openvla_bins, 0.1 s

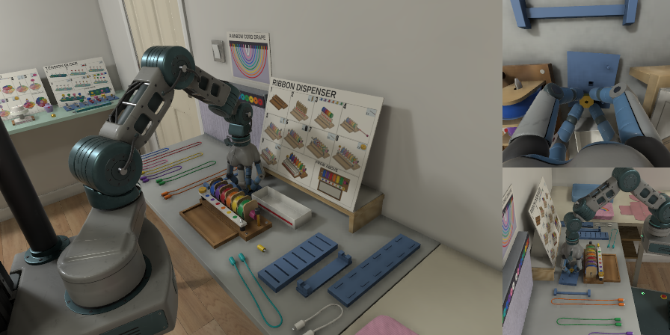R -15 61 1125, 10 88 47, 98 0 -22, 22, tips 0 -20 157, 21 0 157, 0 21 157, -20 0 157. Base. Camera 605, -9 -88 -46

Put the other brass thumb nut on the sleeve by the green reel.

128 128 128 128 128 128 11 128 128 128 128 128 128 128 128 128 128 128 128 128 128 128
